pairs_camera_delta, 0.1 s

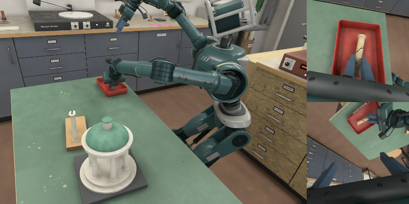R -186 -388 1152, -56 75 35, 16 52 -84, 110. L -230 -95 1218, -29 36 89, 92 -14 35, 15. Base. Camera 595, 8 -85 -51

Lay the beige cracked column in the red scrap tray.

R: position x=+0 y=+0 z=+0 rotation rx=+0.0 ry=+0.1 rz=+0.0 | L: position x=-1 y=+7 z=+5 grip=-15 | base forward=+0 left=+0 turn_left=+0.0
